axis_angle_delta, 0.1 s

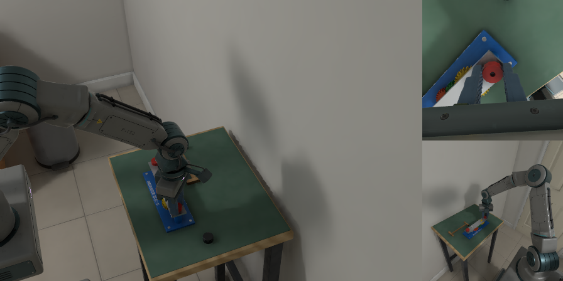R 532 -143 70, 0 0 -100, -65 -76 0, 26. Base. Camera 333 -948 1014, 26 70 -66, 93 -37 -2

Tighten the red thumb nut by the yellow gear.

position: 0.0 0.0 0.0; rotation: 0.00 0.00 -1.00 17.3; gripper: 0.0
base: 0.0 0.0 0.0
